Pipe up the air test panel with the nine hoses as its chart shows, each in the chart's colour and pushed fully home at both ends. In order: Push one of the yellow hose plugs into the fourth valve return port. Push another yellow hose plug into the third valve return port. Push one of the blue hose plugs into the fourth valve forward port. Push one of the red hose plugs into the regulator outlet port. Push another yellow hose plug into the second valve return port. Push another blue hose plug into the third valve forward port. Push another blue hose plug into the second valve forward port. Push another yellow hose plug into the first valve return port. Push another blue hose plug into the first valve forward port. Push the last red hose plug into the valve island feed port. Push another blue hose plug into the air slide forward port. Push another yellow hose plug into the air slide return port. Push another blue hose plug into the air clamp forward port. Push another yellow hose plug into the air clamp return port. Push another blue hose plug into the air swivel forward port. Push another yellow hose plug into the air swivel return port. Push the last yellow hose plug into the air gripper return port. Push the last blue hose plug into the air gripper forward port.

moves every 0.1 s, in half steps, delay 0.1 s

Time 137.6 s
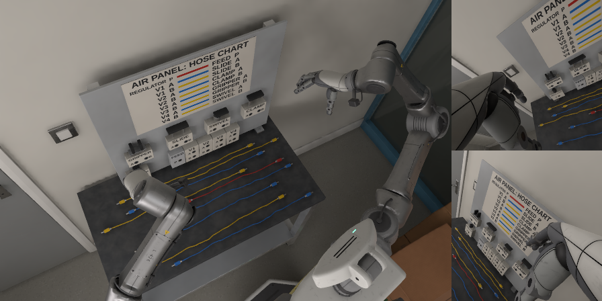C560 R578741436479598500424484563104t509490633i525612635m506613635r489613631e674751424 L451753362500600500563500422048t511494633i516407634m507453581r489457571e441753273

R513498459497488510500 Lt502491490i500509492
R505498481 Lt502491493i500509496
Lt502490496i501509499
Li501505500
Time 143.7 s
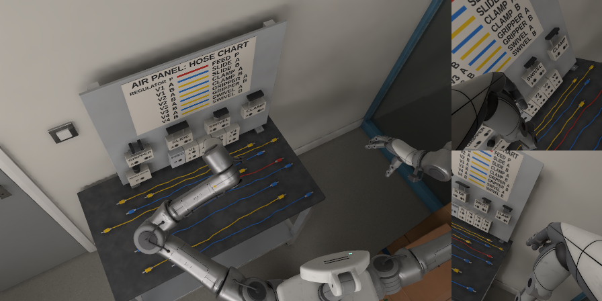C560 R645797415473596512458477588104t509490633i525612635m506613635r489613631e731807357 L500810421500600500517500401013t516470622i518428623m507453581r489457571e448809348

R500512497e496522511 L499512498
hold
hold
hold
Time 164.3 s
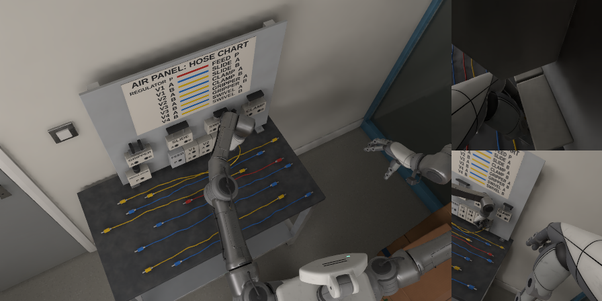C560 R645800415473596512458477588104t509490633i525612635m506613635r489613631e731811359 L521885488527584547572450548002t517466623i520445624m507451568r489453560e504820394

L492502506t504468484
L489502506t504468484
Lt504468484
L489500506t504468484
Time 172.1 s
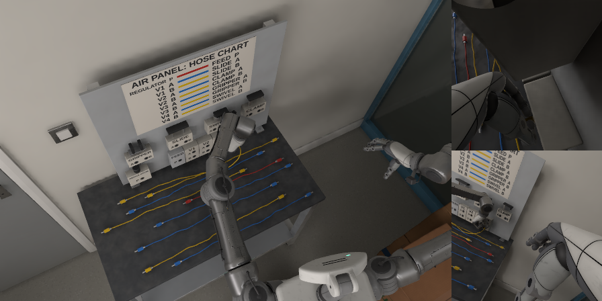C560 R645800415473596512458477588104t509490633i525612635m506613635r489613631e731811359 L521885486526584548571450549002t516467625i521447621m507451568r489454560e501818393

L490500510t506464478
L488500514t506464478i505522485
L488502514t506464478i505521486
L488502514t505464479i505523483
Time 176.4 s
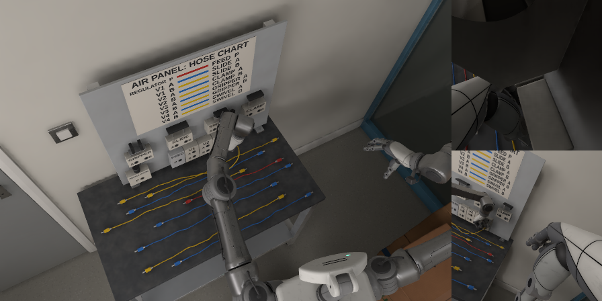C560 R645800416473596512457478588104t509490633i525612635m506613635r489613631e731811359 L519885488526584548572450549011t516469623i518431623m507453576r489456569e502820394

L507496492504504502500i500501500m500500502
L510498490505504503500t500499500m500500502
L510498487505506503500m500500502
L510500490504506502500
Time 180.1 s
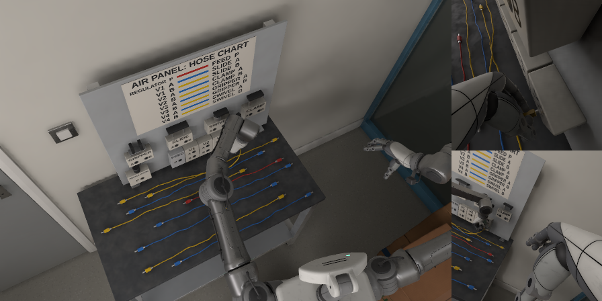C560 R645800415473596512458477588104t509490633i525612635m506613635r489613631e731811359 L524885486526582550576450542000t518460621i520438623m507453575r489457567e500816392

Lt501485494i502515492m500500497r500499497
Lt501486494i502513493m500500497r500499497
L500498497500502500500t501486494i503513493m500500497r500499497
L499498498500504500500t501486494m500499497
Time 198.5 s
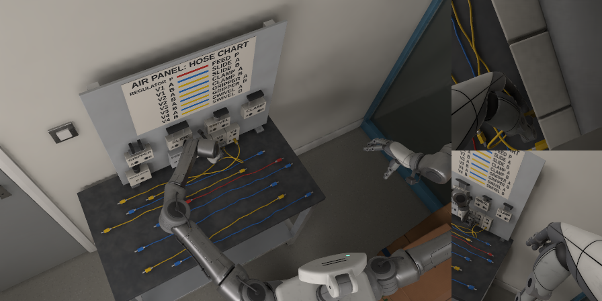C560 R645800415473596512458477588104t509490633i525612635m506613635r489613631e731811358 L507884479559547566542413525000t518460622i519437623m507452568r489453561e463825371

Lt500501500i500499500
Lt499504500i499496500
Lt499510500i499492500m500501505r500502504
Li499491500m500502508r500503507
Lt499505500i499496500m500501509r500502507
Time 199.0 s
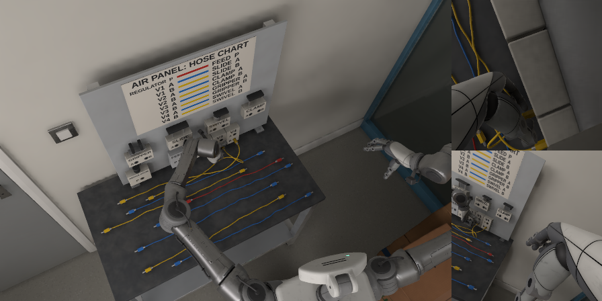C560 R645800415473596512458478588104t509490633i525612635m506613635r489613631e731811358 L507884479559547566542413525010t517467622i518430623m507453571r489455563e463825371

Lt500501500i500500501m500500507r500501506
Li500502500
hold
Lm500500501r500500501
L498498497
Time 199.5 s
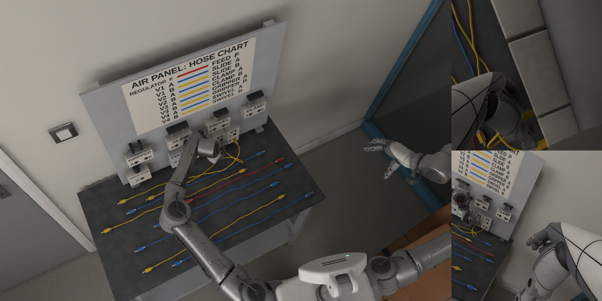C560 R645800415473596512458477588104t509490633i525612635m506613635r489613631e731811358 L507884479559547566542413525013t516470622i518429623m507453579r489457570e463825371

L497496492
L496494488
L493490482501502502500
L496486475502504503500
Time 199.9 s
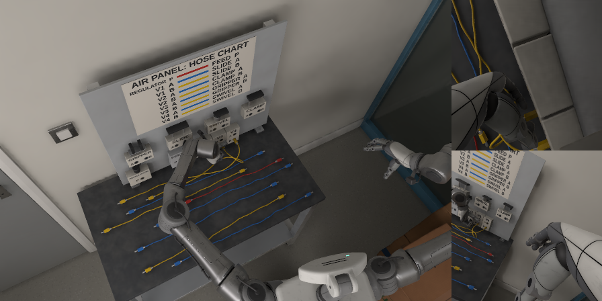C560 R645800415473596512458478588104t509490633i525612635m506613635r489613631e731811358 L506884478559547566542413525013t516470622i518429623m507453580r489457571e462825370

L501482469502508506500
L505480465503514510500
L512478467504520515500
L520478471505524519500
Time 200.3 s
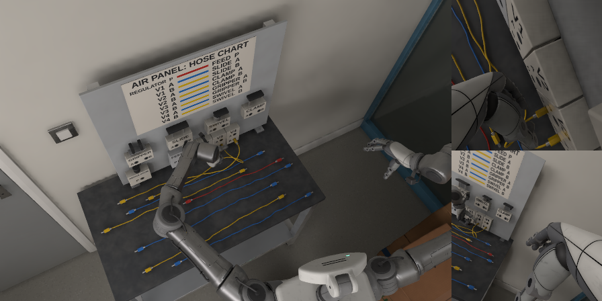C560 R645800415473596512458478588104t509490633i525612635m506613635r489613631e731811358 L507880471561549562549415519013t516470622i518429623m507453580r489457571e459821366

L526480474506528521500
L528480478506528521500e506472498
L529484479506528521500
L533484484506528521500
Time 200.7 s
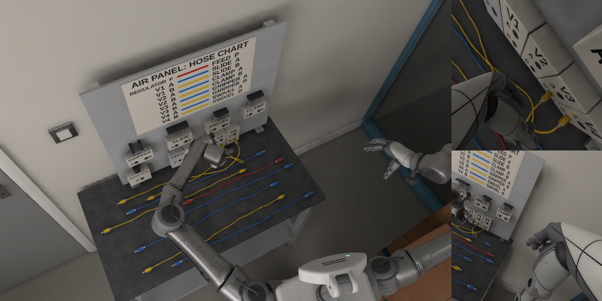C560 R645800415473596512458478588104t509490633i525612635m506613635r489613631e731811358 L513876466564556552564423503013t516470622i518429623m507453580r489457571e458815364

L534486488507528522500
L537488491507528522500
L536490494506528521500
L537492498506528521500
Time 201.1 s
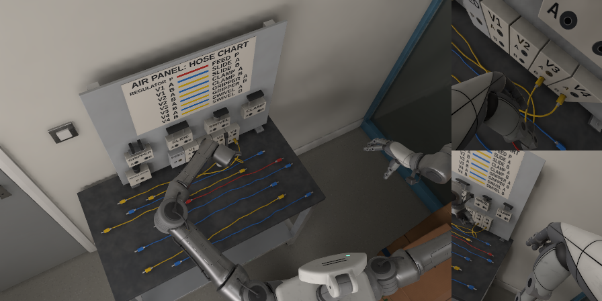C560 R645800415473596512458478588104t509490633i525612635m506613635r489613631e731811359 L521874463564564542575435484013t516470622i518429623m507453580r489457571e461811366

L540492502509528521500
L538494503509526521500
L538498506507526522500
L537500508507528522500
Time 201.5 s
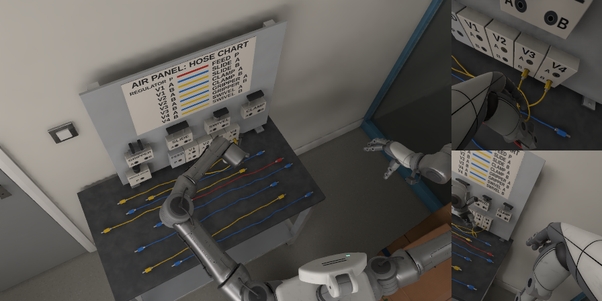C560 R645800415473596512458478588104t509490633i525612635m506613635r489613631e731811359 L529874463561572532579449465013t516470622i518429623m507453580r489457571e466808370

L537502511506528521500
L534504514508528519500
L532508515509526521500
L531512516509526521500
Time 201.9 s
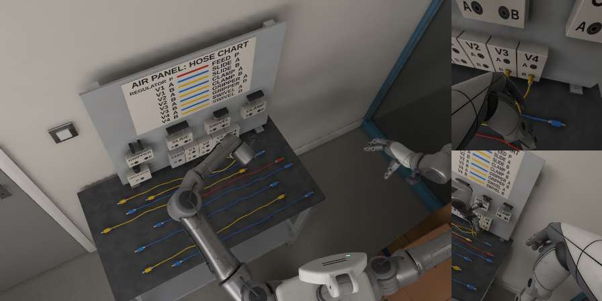C560 R645800415473596512458478588104t509490633i525612635m506613635r489613631e731811359 L537875466555580524576464446013t516470622i518429623m507453580r489457571e472807375

L527514517507528522500
L524518517507528522500
L522522518509526521500
L519526518508526519500
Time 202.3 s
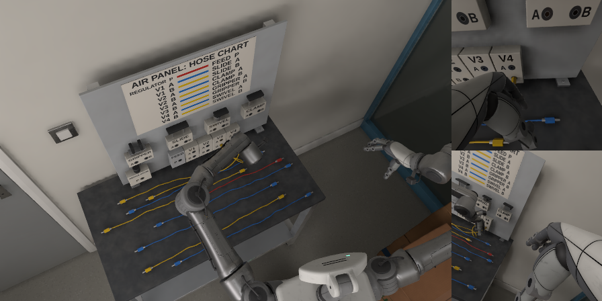C560 R645800415473596512458477588104t509490633i525612635m506613635r489613631e731811358 L543879470545587518567480429013t516470622i518429623m507453580r489457571e479808380

L518530519508528519500e530512522
L517534518508526519500
L514532517508522517500
L510528513507518515500
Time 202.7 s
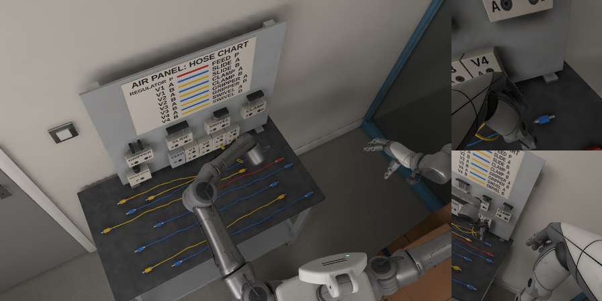C560 R645800415473596512458477588104t509490633i525612635m506613635r489613631e731811359 L546887475535593514553493416013t516470622i518429623m507453580r489457571e485810384

L509522508505512509500
L504514505504506505500
L503506500
hold
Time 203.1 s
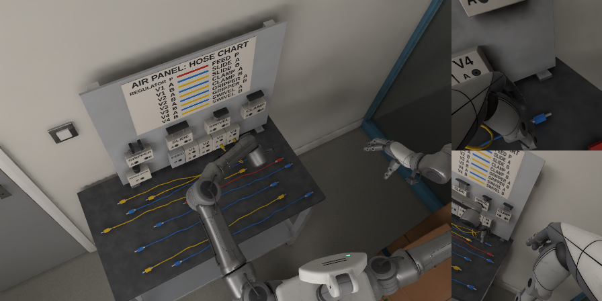C560 R645800415473596512458477588104t509490633i525612635m506613635r489613631e731811359 L548892477530594514547498412013t516470622i518429623m507453580r489457571e488813387

hold
L502502499
L504510502
L510520503
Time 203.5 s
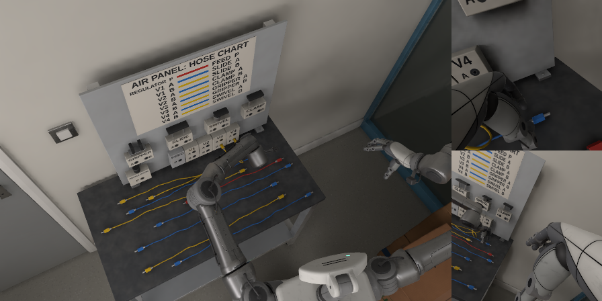C560 R645800415473596512458477588104t509490633i525612635m506613635r489613631e731811359 L548892477530594514547499412013t516470622i518429623m507453580r489457571e489813387

L512524503
L510524503
L507520502
L504514502
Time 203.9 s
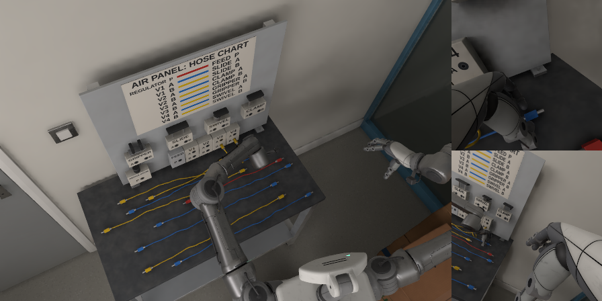C560 R645800415473596512458477588104t509490633i525612635m506613635r489613631e731811359 L551898478530594514547498412013t516470622i518429623m507453580r489457571e491817389

L502508499
L500506497
Li500500501
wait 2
Lt500497501i500502501
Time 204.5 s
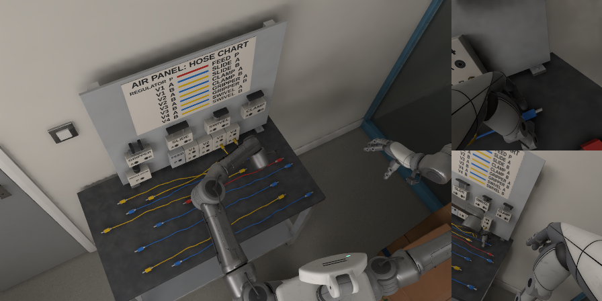C560 R645800415473596512458477588104t509490633i525612635m506613635r489613631e731811359 L551899479530594515547499412013t516470622i518429623m507453580r489457571e492818390

Lt501496501i501504501
Lt501495500
Lt501495500i500505500
Lt501495500i500505500
Lt501495500
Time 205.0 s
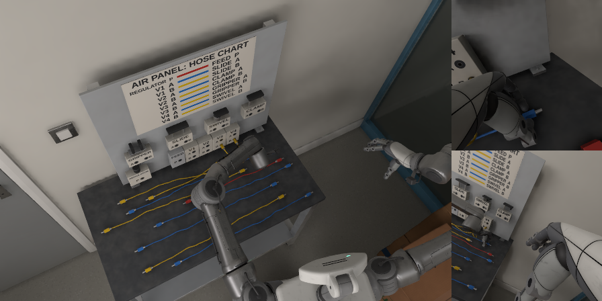C560 R645800415473596512458477588104t509490633i525612635m506613635r489613631e731811359 L551899479530594515547499412005t517465622i519434623m507453580r489457571e492818390

Lt501496500i501504500
Lt500495498i501505498
Lt502483493i503517491m500500497r500499498
Lt503472486i505526483r500500497
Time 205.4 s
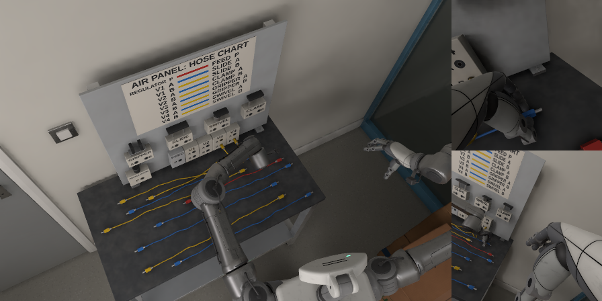C560 R645800415473596512458477588104t509490633i525612635m506613635r489613631e731811359 L551899479530594515547499412001t518462622i519436623m507453580r489457571e492818390

Lt503471486i506527483m500500496r500500497
L500502497t503473488i505524485m500500497r500500497
Lt502477490i504521488m500500497r500500497
L500502497t502481492i504518490m500500497r500499497
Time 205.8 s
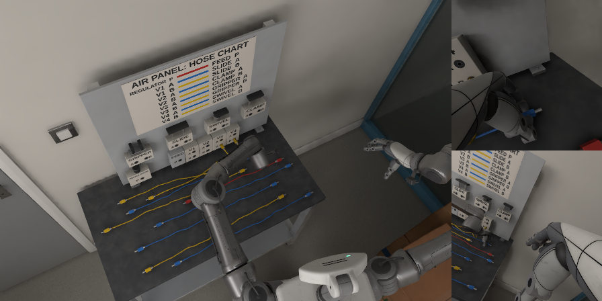C560 R645800415473596512458477588104t509490633i525612635m506613635r489613631e731811359 L552899479530594515547499412000t518460621i519438622m507453575r489456567e492818390

Lt501484494i503515493m500500497r500499497
Lt500488496i502512495m500499498
Lt500492498i500508497m500499500
Lt500496499i498505498m500500502r500500501
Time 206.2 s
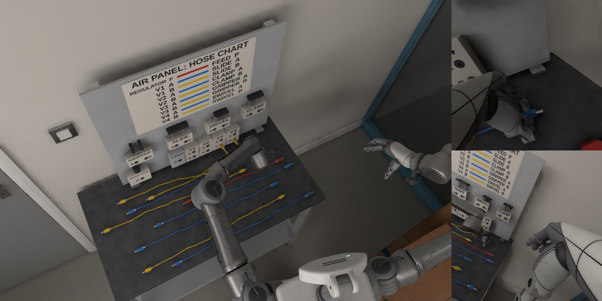C560 R645800415473596512458477588104t509490633i525612635m506613635r489613631e731811359 L552899479530594515547499412000t518461621i521437623m507453571r489455563e492818390

Lt500498499i500503499m500500503r500500503
Lm500500503
L498502497r500501503
L498498497m500500502
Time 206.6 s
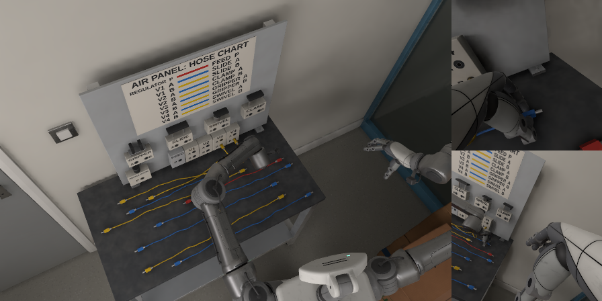C560 R645800415473596512458477588104t509490633i525612635m506613635r489613631e731811359 L552899479530594515547499412001t518462621i519437623m507453575r489455566e492818390

L498490494500498500500
L497482492499494498500
L495474494499488496500t500496499
L493466491498482494500t500495499i500504499m500500498r500499498
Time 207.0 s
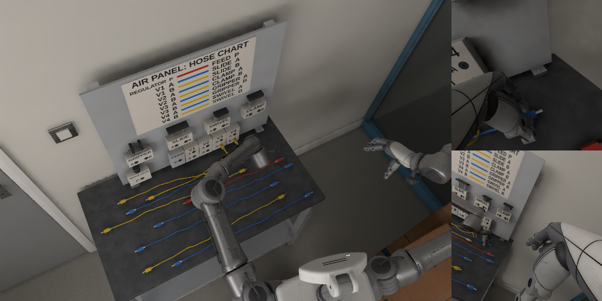C560 R645800415473596512458478588104t509490633i525612635m506613635r489613631e731811359 L551896478531594515550498413000t518461622i519438623m507453576r489456568e492816390

L490466487497476492500m500500497r500499497
L487466487496470488500t501494498i501506498m500500497
L486468486496466488500t501492498i502507497m500500497r500499497
L485470484496464488500t501491497i502508496m500500497r500499497
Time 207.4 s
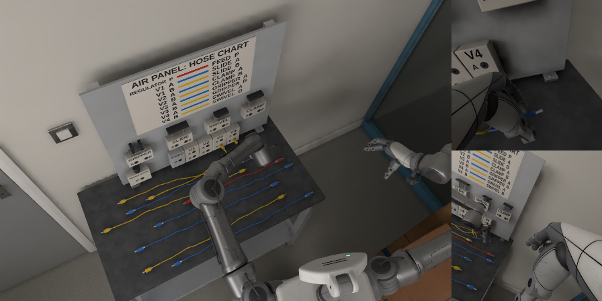C560 R645800415473596512458477588104t509490633i525612635m506613635r489613631e731811359 L549889476534592519565492425000t518461622i519438623m507453573r489455565e491812388

L486472483496464488500t501491497i501509496m500500497
L488472484494466487500t501490496i501510495m500499498
L486474486494466487500t501489496i501511495
L483476485496464488500t501488495i502511495
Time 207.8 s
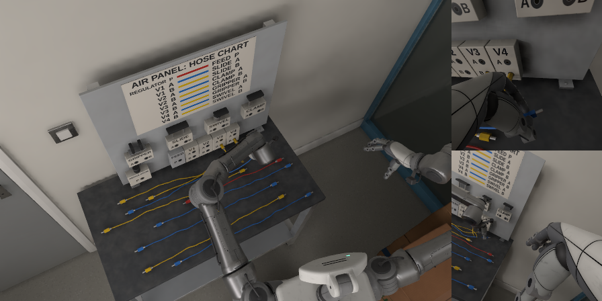C560 R645800415473596512458477588104t509490633i525612635m506613635r489613631e731811359 L547883474537589526582482445000t518461622i519438623m507452570r489454562e491808387

L482476484496464488500t501487495i502512494
L483476482496466488500t501486494
L482476484496466488500t502485494i503513493
L480478485494466487500t502485494i503514493
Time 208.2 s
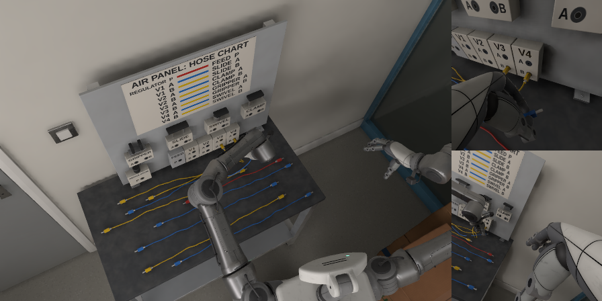C560 R645800415473596512458477588104t509490633i525612635m506613635r489613631e731811359 L543878471537587533591473469000t518460622i519438623m507452569r489454562e490806386

L478480489494464487500t502484493i503515492
L477484490496466488500t502484493i502516491m500500499r500499499
L477486493496466488500t502483493
L475490497496466488500t501485493i500514492r500499499
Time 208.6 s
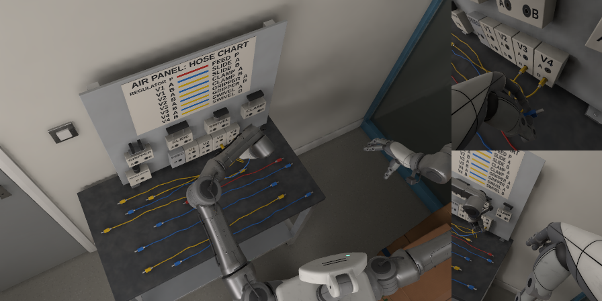C560 R645800415473596512458477588104t509490633i525612635m506613635r489613631e731811359 L538874469536584540593463495000t518460622i521439624m507452569r489454561e489805385

L473492504496464488500t501487495i500512494m500500499r500500499e507504505
L473496508494464487500t502485494i502514493e509508508
L477498513496466488500t502484493i503515492
L477502519496468488500t502483492i503516491
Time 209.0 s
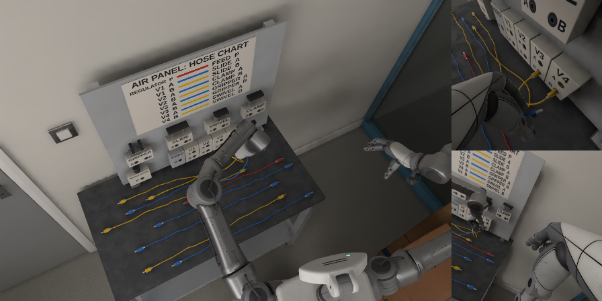C560 R645800415473596512458477588104t509490633i525612635m506613635r489613631e731811358 L533873471532583546586455522000t518460623i519439624m507452568r489453560e489805385

L479502522497472490500t502483492
L480502523498476491500t502483492
L482502522499484493500
L485500520500492497500
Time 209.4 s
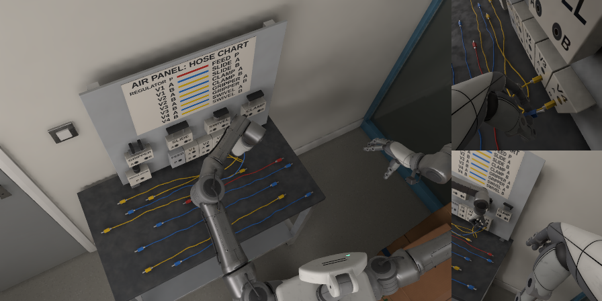C560 R645800415473596512458477588104t509490633i525612635m506613635r489613631e731811358 L528874476528582550577449540000t518460623i524439624m507452568r489453560e492809388

L488498514500496500500
L492498509t503485493i498514492
L497498505t502490496i497509495
L498498501t503492497i499507497
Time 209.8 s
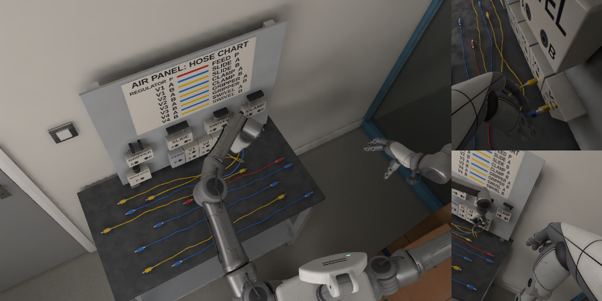C560 R645800415473596512458477588104t509490633i525612635m506613635r489613631e731811358 L526874480527582550575449542000t518460623i520439624m507452568r489453560e494811389

Lt502492496i501506497
L498498497t503492497
Lt503492497i501507497
hold
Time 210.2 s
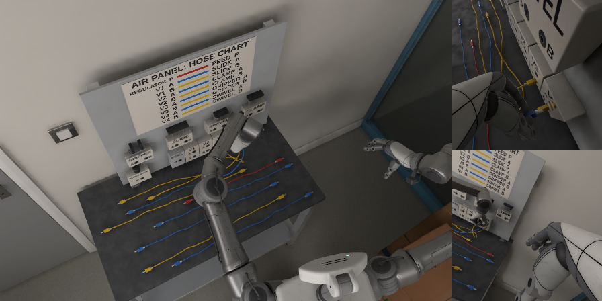C560 R645800415473596512458477588104t509490633i525612635m506613635r489613631e731811358 L526874480527582551575449542000t518460623i519438624m507452568r489453560e495811389

hold
hold
hold
hold
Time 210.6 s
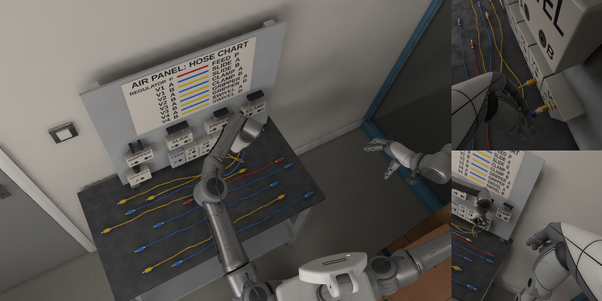C560 R645800415473596512458477588104t509490633i525612635m506613635r489613631e731811358 L526874480527582551575449542000t518460623i519438624m507452568r489453560e494811389

L496498501502500499500
L492496503500500497500
L491496507
L490498510
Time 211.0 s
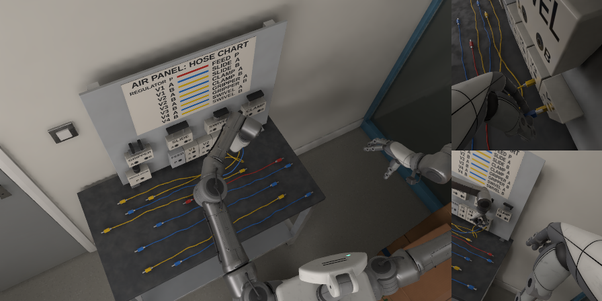C560 R645800415473596512458477588104t509490633i525612635m506613635r489613631e731811358 L525874481528581551575448542000t518460623i519439624m507452568r489453560e494811389

L490498510500502500500
L490498510
L493498508
L495498504
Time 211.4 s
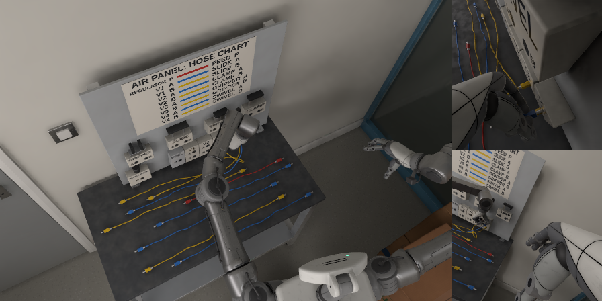C560 R645800415473596512458477588104t509490633i525612635m506613635r489613631e731811358 L524874484529582550575448541000t518460623i519439624m507452568r489453560e496812390

hold
L497498500
Lt502492497
Lt502491496i501508496
Lt503487495i502511494
L497498500t504480490i504518489m500500501r500500501
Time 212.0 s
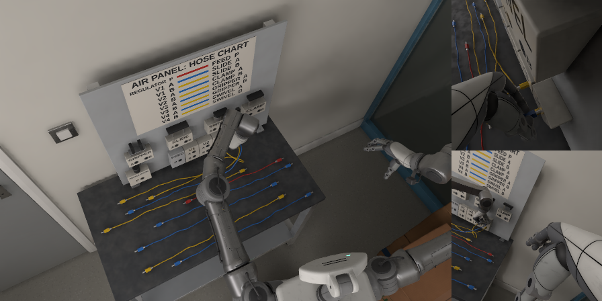C560 R645800415473596512458477588104t509490633i525612635m506613635r489613631e731811358 L524874484529582550575448541000t518460623i519438624m507452568r489453560e497813391

L498498501t505473485i506525483
L497500502t505470483i507528480
L497500502t505468482i507529479m500500499r500500499
L494498505t505468482
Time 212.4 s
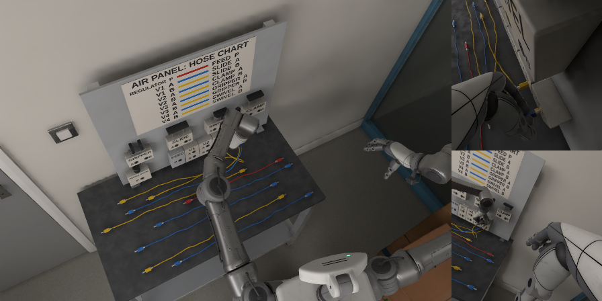C560 R645800415473596512458477588104t509490633i525612635m506613635r489613631e731811358 L524874485529582550575448541000t518460622i519439624m507452569r489453561e497813391

L493498508t505469482
L492498512t505469482
L492498512t505469482
L490498513t505469482
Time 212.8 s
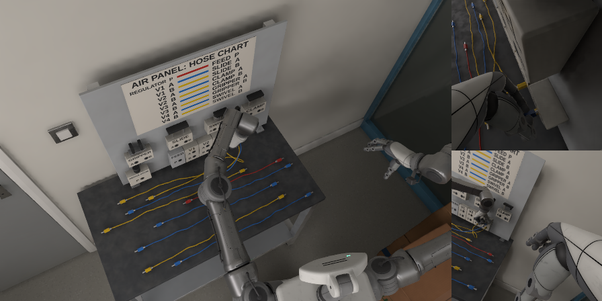C560 R645800415473596512458477588104t509490633i525612635m506613635r489613631e731811358 L523874486529582550575448541000t518459623i519438624m507452568r489453560e498814391

L488500514t505469482
Lt504469482i507529478
Lt504469482
L496498501t504469482
